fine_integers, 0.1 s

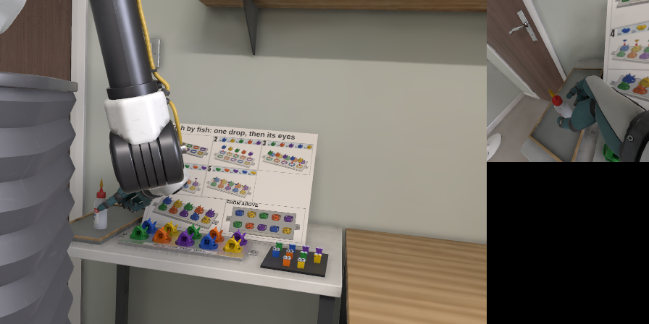R 476 -175 71, 21 80 -56, 97 -25 0, 29, tips 14 16 125, 15 77 125, 7 43 74, -10 40 66, -21 39 59. Base. Camera -623 -263 336, 97 -21 -13, -21 -98 6
47613,-17487,7102,-18709,-14438,-9836,2883,1441,1627,12467,1484,7687,12546,663,4333,7435,-958,3995,6597,-2136,3937,5916,0,0,0

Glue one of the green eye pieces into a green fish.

46847,-20300,9106,-19086,-14378,-9044,1368,1441,2927,12467,1484,6487,12547,664,4335,7447,-961,3986,6598,-2117,3939,5852,2,7,1
